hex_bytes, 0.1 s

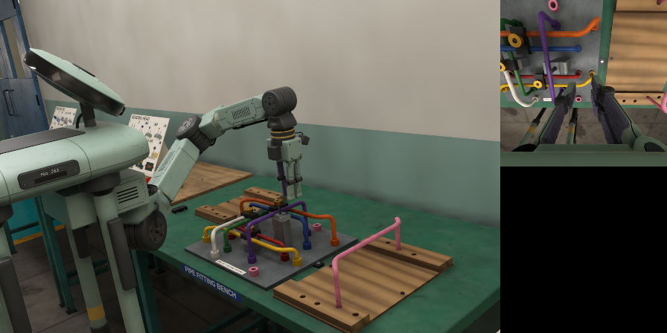R 47 447 1309, -1 100 0, 63 0 -78, 26. Base. Camera 652, -4 27 96, 99 13 0

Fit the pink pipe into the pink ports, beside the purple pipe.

84E9197FC800800800C84800800800
